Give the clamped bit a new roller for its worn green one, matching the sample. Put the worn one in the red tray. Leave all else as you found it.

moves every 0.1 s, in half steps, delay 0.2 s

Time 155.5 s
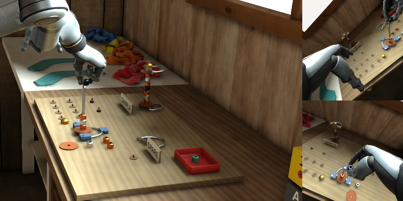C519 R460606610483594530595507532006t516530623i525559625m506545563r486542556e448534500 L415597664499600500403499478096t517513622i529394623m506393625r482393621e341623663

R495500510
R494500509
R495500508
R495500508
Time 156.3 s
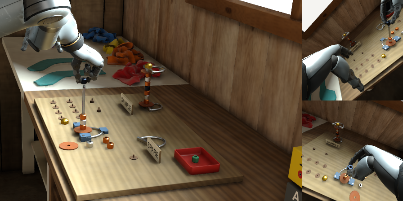C519 R457606614483594530594507532006t517530623i525559625m506545563r486542556e449535504 L415597664499600500403499478096t517513622i529394623m506393625r482393621e341623663

R502504499
R502502499
R500502500
R500504500
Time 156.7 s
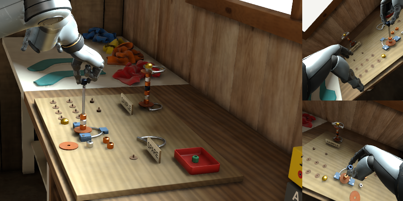C519 R458607615483594530595507532006t517530623i525559625m506545563r486542556e449535504 L415597664499600500403499478096t517513622i529394623m506393625r482393621e341623663

R500506500
R500506500
R499504498
R499504498
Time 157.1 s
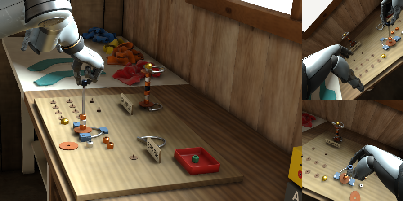C519 R458608615483594530595507532006t517530623i525559625m506545563r486542556e449536504 L415597664499600500403499478096t517513622i529394623m506393625r482393621e341623663

R500508500
R500510500
R500508500
Rt501511497
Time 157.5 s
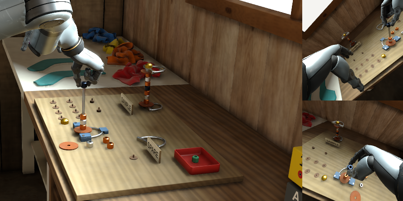C519 R458610614483594530595507532006t517530623i525559625m506545563r486542556e450536504 L415597664499600500403499478096t517513622i529394623m506393625r482393621e341623663

hold
hold
R498520501e503504508
R498544501e509516514
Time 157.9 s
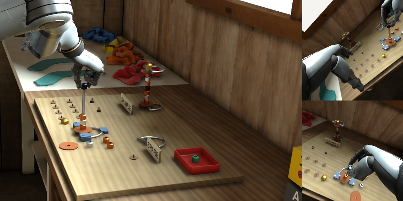C519 R458610614483594530595507532006t516530623i525559625m506545563r486542556e450537505 L415597664499600500403499478096t517513622i529394623m506393625r482393621e341623663

R500568500e516536514
R499580498e518548517
R499572498e514542515
R500550500
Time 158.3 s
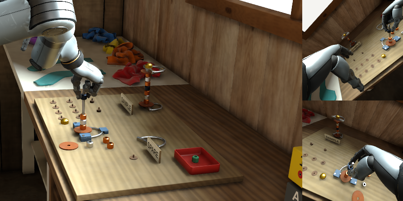C519 R458619615483594529595507532005t516530623i525559625m506545563r486542556e452541507 L415597664499600500403499478096t517513622i529394623m506393625r482393621e341623663

R497526499
Rt504511497
hold
hold
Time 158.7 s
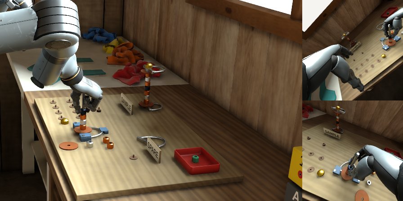C519 R458631615483594530595507532005t516530623i525559625m506545563r486542556e454548509 L415597664499600500403499478096t517513622i529394623m506393625r482393621e341623663

hold
R500496500t502508498i499492497
R500494500t501503499i500497499
Rt500499500i500501500
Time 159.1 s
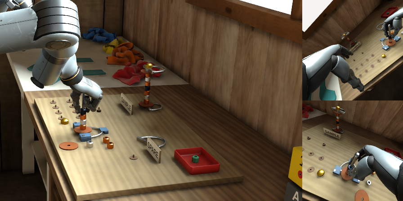C519 R458631614483594530595507532005t516530623i525560625m506545563r486542556e454548509 L415597664499600500403499478096t517513622i529394623m506393625r482393621e341623663

Ri500501500
Rt500498500i500501500
R501498497t500497500i500502500
R509494485t500494500i500507500m500500502r500499502
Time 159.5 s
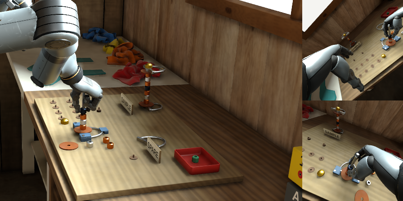C519 R458630615483594530595507532008t516529623i525562625m506545563r486542556e454548509 L415597664499600500403499478096t517513622i529394623m506393625r482393621e341623663

R520494468i501508500m500500506r500499505
R536504449i501506500m500498507r500499505
R551516435m500499508r500499506e492502442
R562528430t501500500r500499505
